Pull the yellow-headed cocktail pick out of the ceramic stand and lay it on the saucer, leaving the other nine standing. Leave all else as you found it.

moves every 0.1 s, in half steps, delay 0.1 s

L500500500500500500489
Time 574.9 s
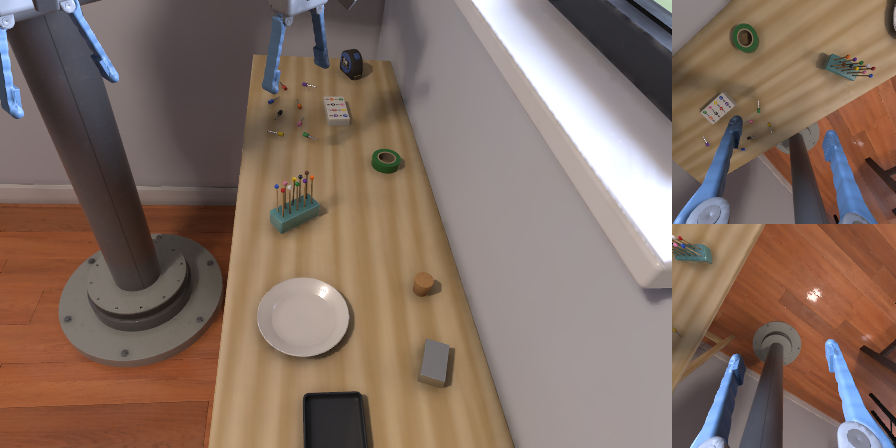C546 R410596396500600500436500424124e344537345 L491609445500600500436500423124e498555527

L498500492498502500500
L495498482496504500471
L493496464488516500500
L490496450476532503484
L490498440464546501500
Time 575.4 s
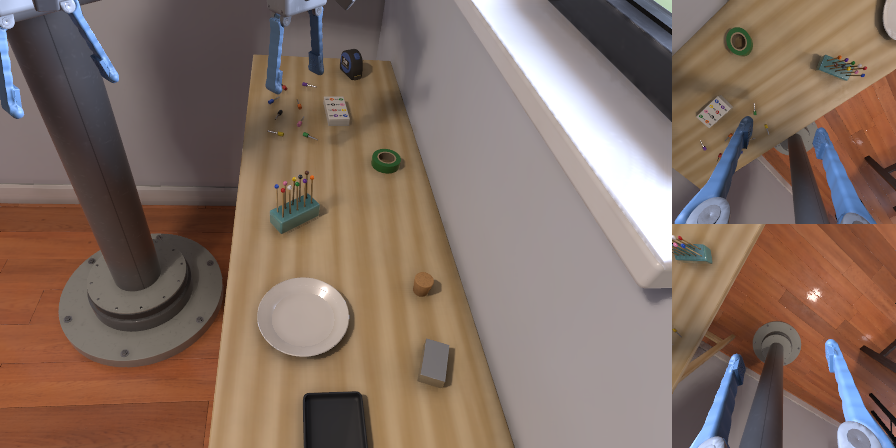C546 R410596396500600500436500424124e344537345 L490609441500600496432497427090e498556526

L490500438456556500483
L490500438450558496500
L488502438448560492484
L490502438448558488500
L490504440445558482483
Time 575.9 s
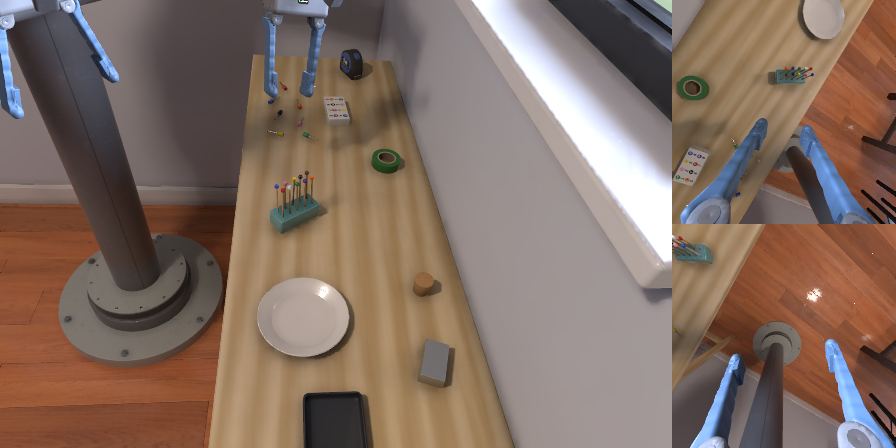C546 R410596396500600500436500424124e344537345 L487609429494595468410481461051e496568530

L492506440445556478500e471590533
L492508442445554476483e467594531
L492510442445550472500e463592529
L494512444443548470492
L494516446443544466500
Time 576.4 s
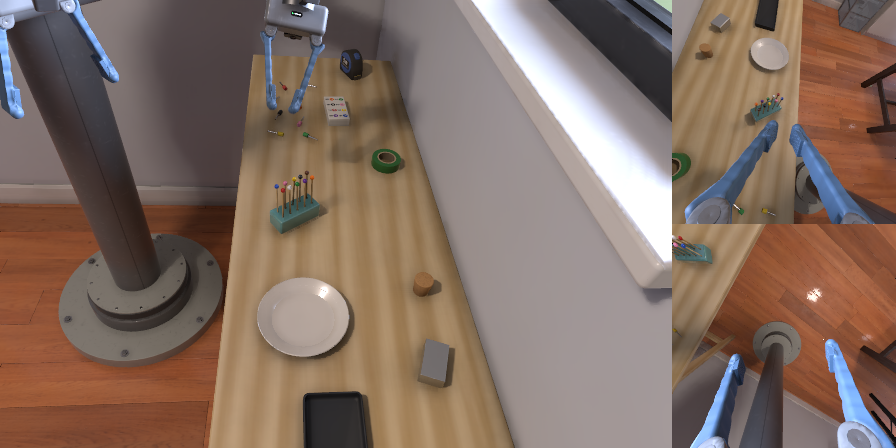C546 R410596396500600500436500424124e344537345 L486611417489579439401488503015e491585535

L496518448443542462500
L496520452442540458500
L498520454440536456500
L501524460440532456500
L501526462442528454500
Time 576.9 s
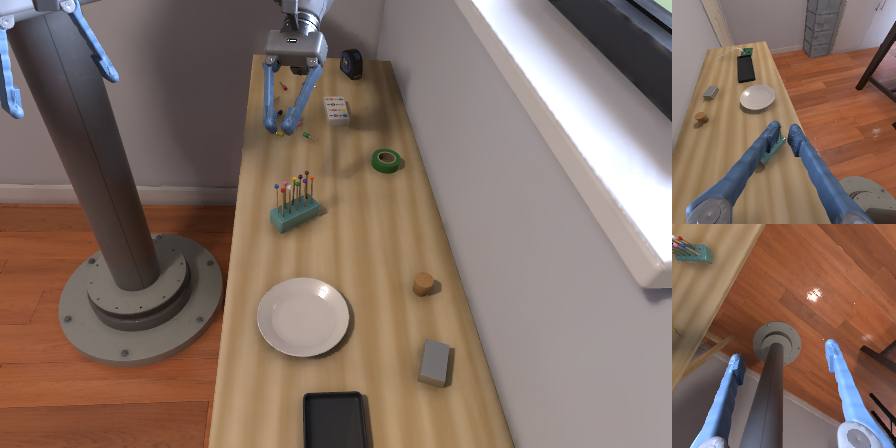C546 R410596396500600500436500424124e344537345 L485614407485553417407521530013e481602540

L505532466446522456500e428584501
L507538468453516460500
L509544474463510469500
L511546480
L510538488
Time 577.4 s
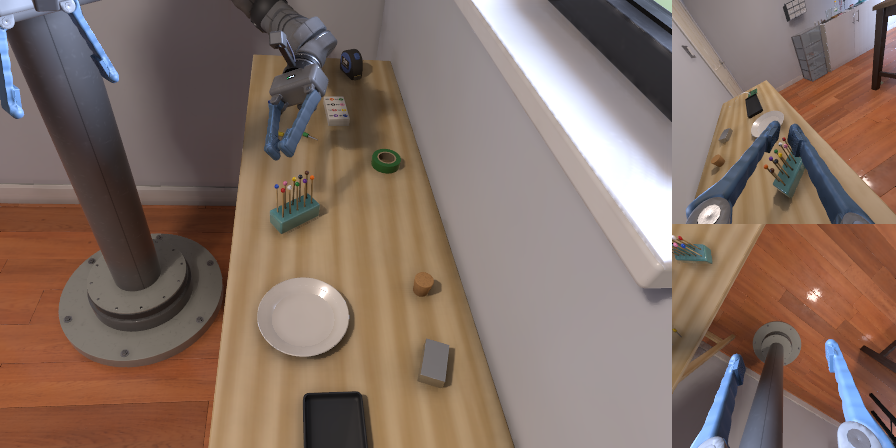C546 R410596396500600500436500424124e344537345 L486621401483528406421554530013e469618539

L508528494496500494500
hold
hold
L500504500500500500500
L500502500
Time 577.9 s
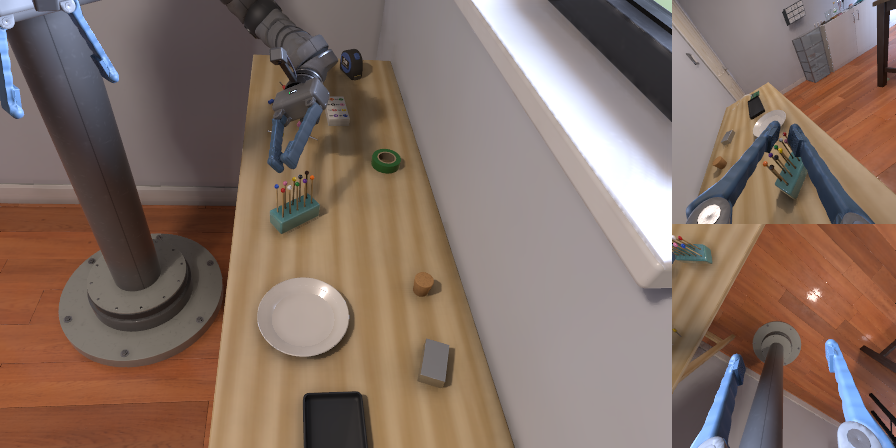C546 R410596396500600500436500424124e344537345 L487625400483526405423557529013e465621538

hold
hold
L504504498
L506508498
L510516498
L514520498
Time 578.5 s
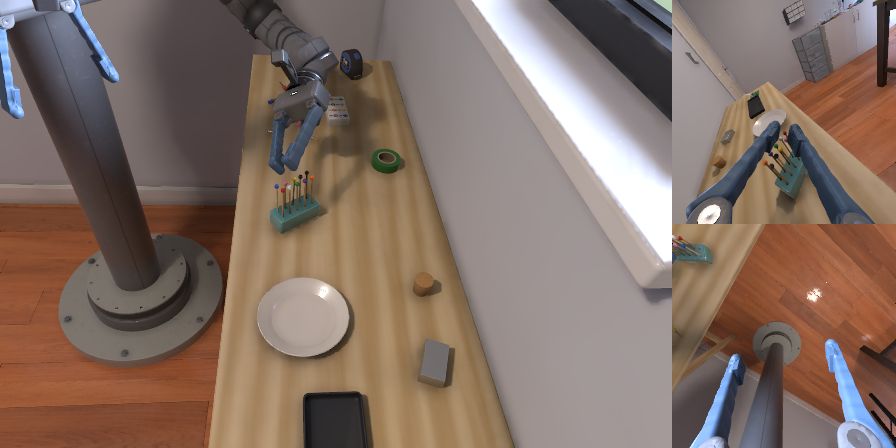C546 R410596396500600500436500424124e344537345 L487626399483526405423557529013e465621537

L514522496
L514522496
L512518496
L510514496
L506510498
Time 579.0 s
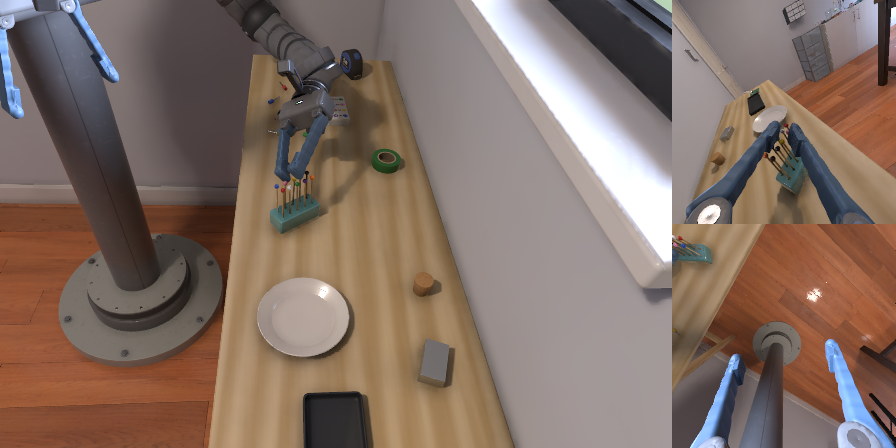C546 R410596396500600500436500424124e344537345 L490630399483526405423557529013e464622535

hold
hold
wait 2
L502502500
L502502500500500500494
hold
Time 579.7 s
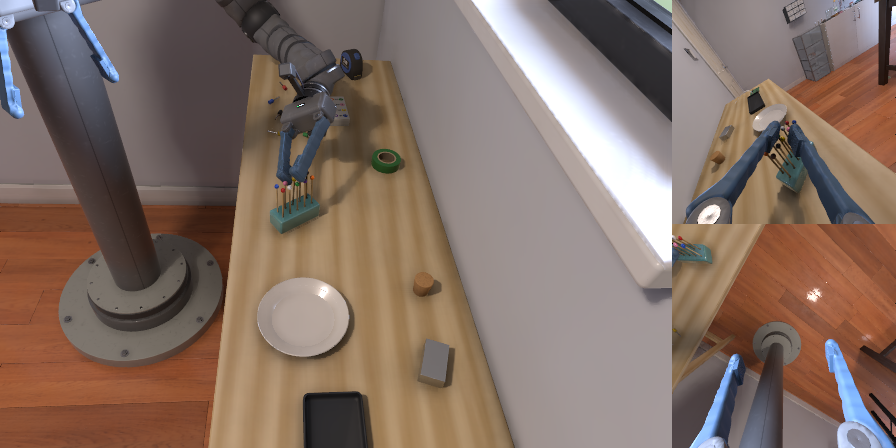C546 R410596396500600500436500424124e344537345 L491631398483526405423557529013e464623535

hold
hold
hold
hold
hold
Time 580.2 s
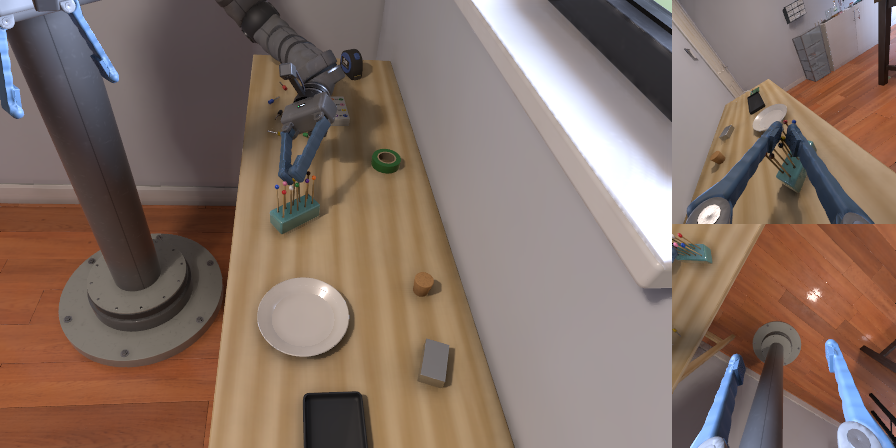C546 R410596396500600500436500424124e344537345 L491631398483526405423557529007e464623535

hold
hold
L500496500
L500490500
L500478498
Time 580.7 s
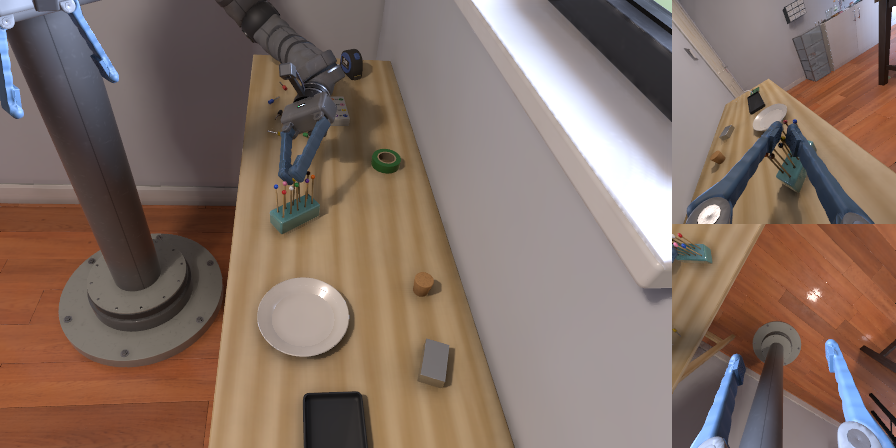C546 R410596396500600500436500424124e344537345 L491631398483526405423557529007e464623535

L500468498
L500454500
L500440500
L500420500
L500406498502500502500
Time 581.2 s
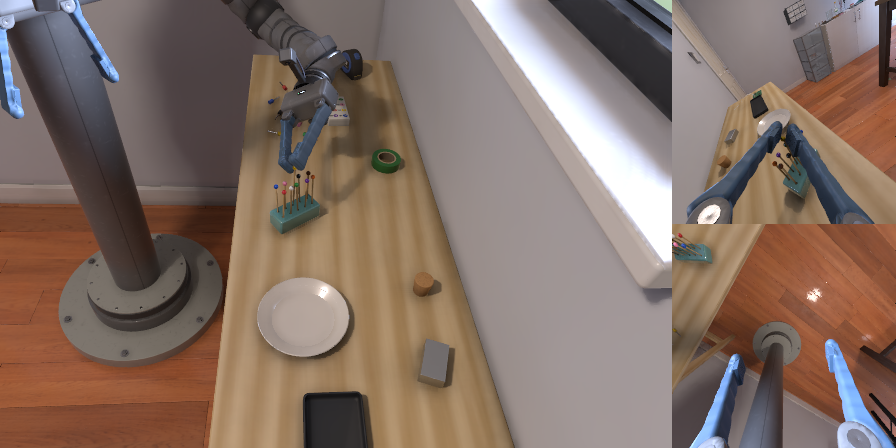C546 R410596396500600500436500424124e344537345 L491623398483526405423557529007e467620535

L502398492506494510500
L501404482511488522500
L503428472517478535500
L507456464522468547500e533466459
L510480456524462557500e522476447
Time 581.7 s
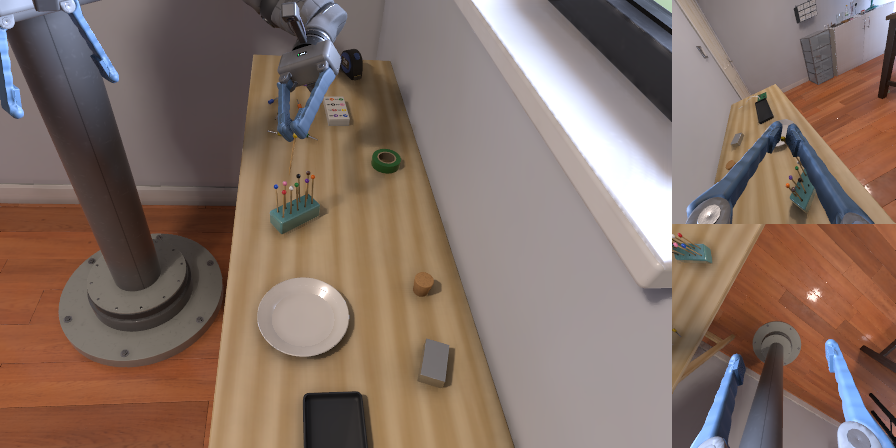C546 R410596396500600500436500424124e344537345 L491606395487530406415545526007e475611534

L514492447524458559500e514484433
L518504441524454561500e507490424
L520514437522452559500
L522524433520450559500
L524530431518448557500
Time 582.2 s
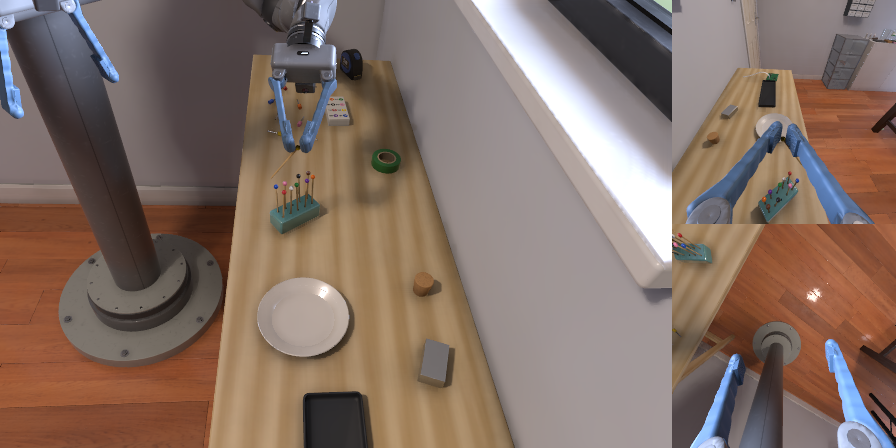C546 R410596396500600500436500424124e344537345 L494605384499543410400504503007e478608521

L524540429518446557500
L525548427516444555500
L525556425514442554500
L525564425512440552500
L525568427510440552500
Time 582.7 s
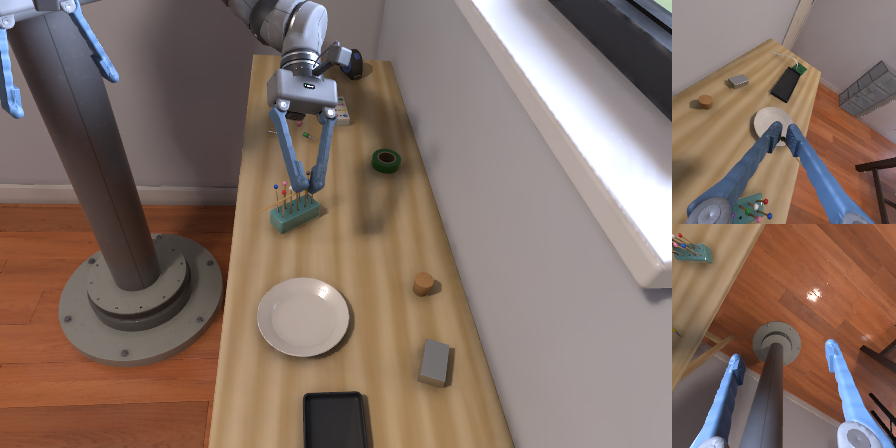C546 R410596396500600500436500424124e344537345 L499614370512555417412468466007e474608502

L526574431508438550500
L524578435506436548500
L522580439504434546500
L520582445502434544500
L518584451499434540500
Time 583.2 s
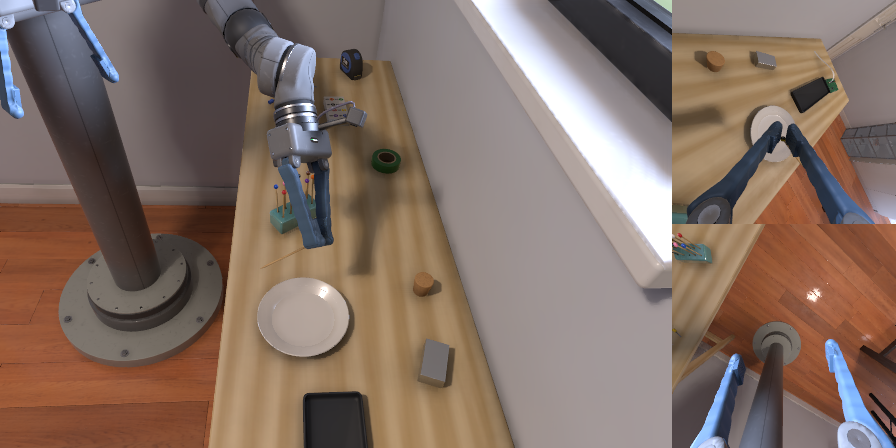C546 R410596396500600500436500424124e344537345 L504629356524565428449446433007e464608482

L515584459499444532500
L513578468499456524500
L509560480498472514500
L504540488
L502522496
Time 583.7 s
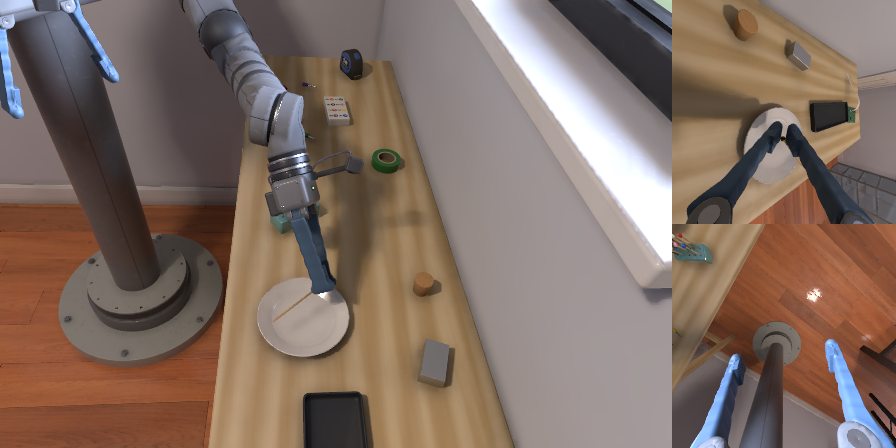C546 R410596396500600500436500424124e344537345 L507644349533571437483439423007e455603468

hold
hold
L500502500
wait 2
L502504498
L502510498
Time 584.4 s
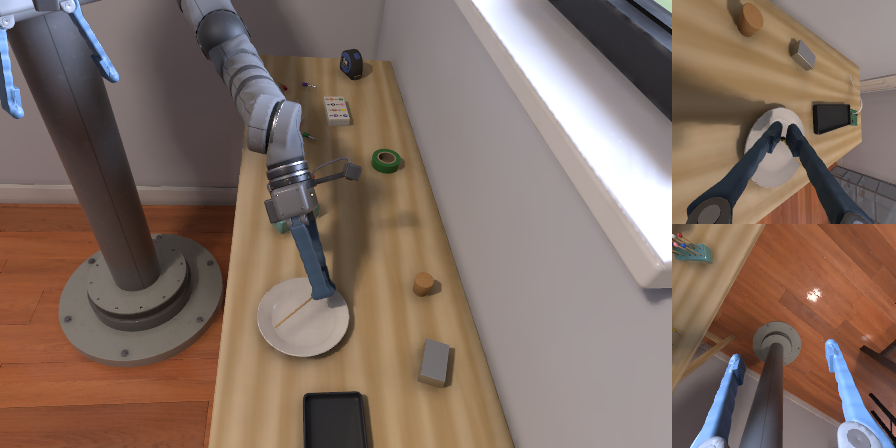C546 R410596396500600500436500424124e344537345 L507645349533570437485439423007e454603467

L504518498
L502522498
L502524498
L500522500
L500516500
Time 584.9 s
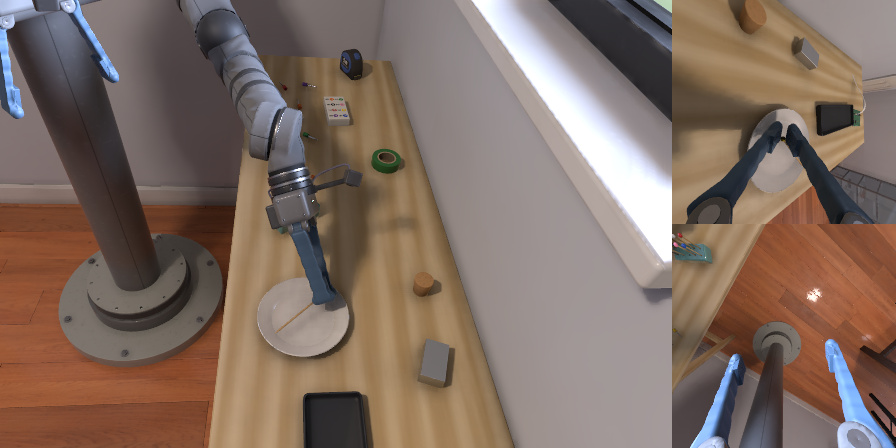C546 R410596396500600500436500424124e344537345 L507649349533571438485439422007e454603467

L500510500
hold
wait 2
L498500500500500500506
hold
hold
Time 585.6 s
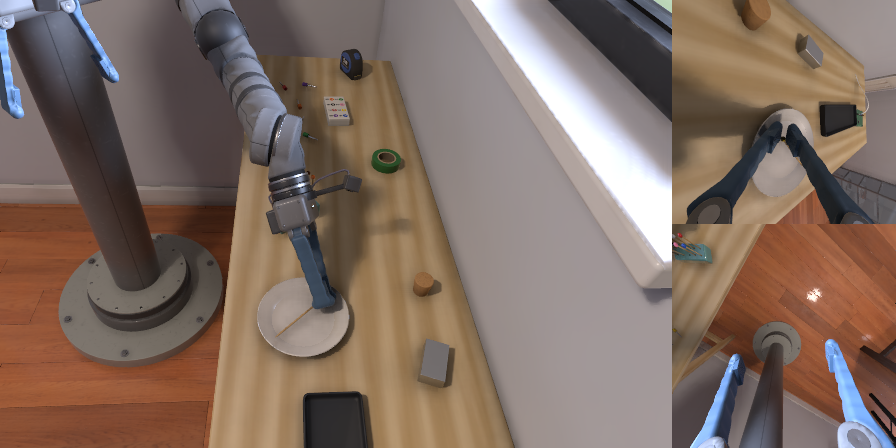C546 R410596396500600500436500424124e344537345 L507651349534570437485439423007e453603466

hold
hold
hold
hold
L500496500
L500490502500500500504
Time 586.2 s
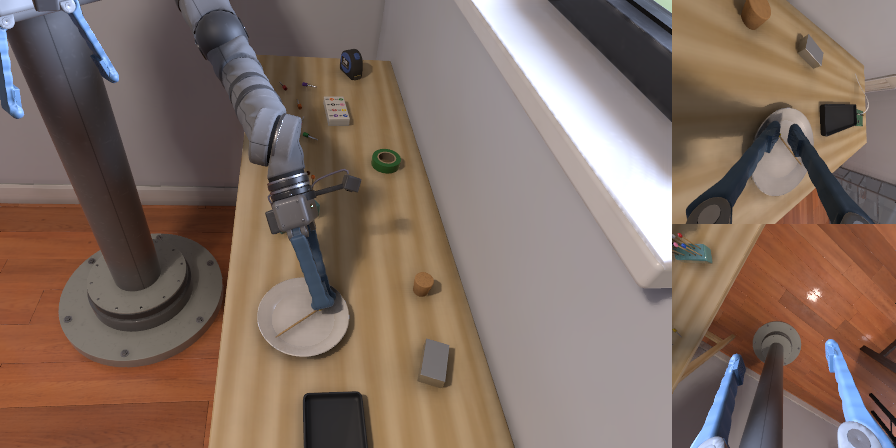C546 R410596396500600500436500424124e344537345 L507651349534571437485439423013e453603466

L498470508
L494452512500500500525
L491428518
L489414522502500500537e513510520
L487404526
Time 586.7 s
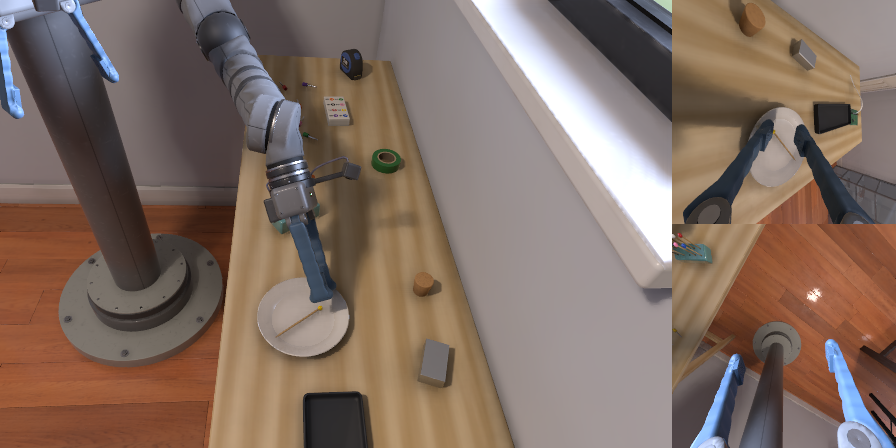C546 R410596396500600500436500424124e344537345 L506644350533570437484439423038e454605468

L485398529500500502516
L483398531
L485402531500500500500
L489422524
L493446516
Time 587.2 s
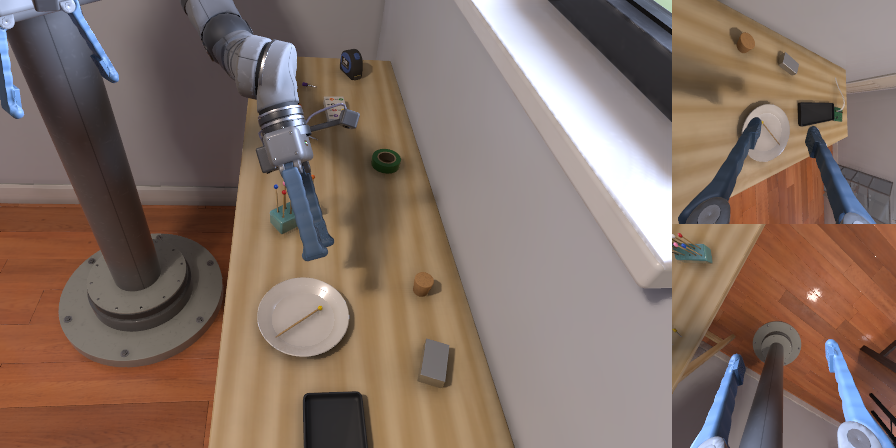C546 R410596396500600500436500424124e344537345 L503625356533570437485438423070e455606471

L496470508
hold
hold
hold
hold
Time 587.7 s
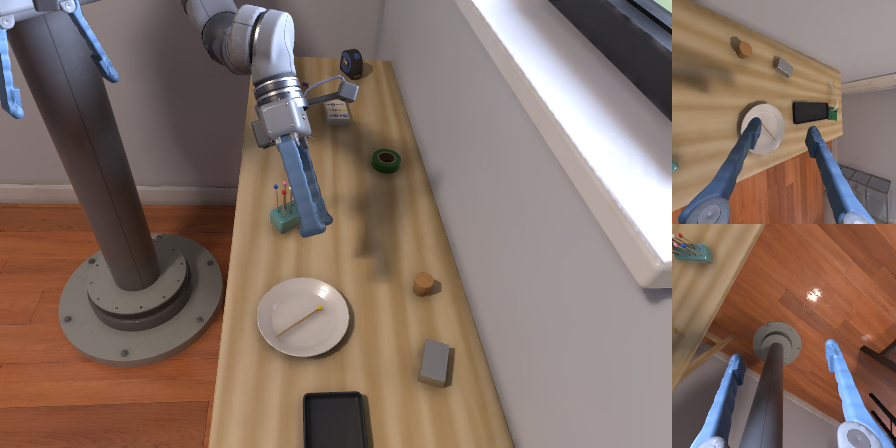C546 R410596396500600500436500424124e344537345 L503618358533571438484439422070e456606471

hold
hold
hold
hold
hold
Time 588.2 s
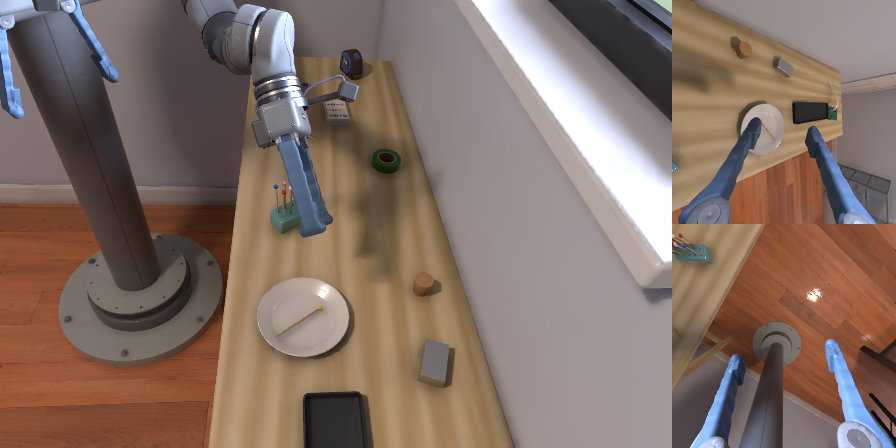C546 R410596396500600500436500424124e344537345 L503618358533571438484439422070e456606471

hold
hold
hold
hold
hold
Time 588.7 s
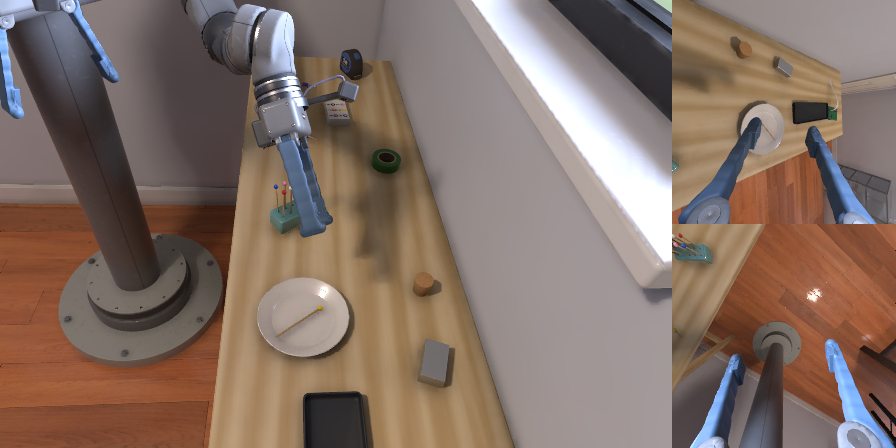C546 R410596396500600500436500424124e344537345 L503618358533571438484439422070e456606471

done
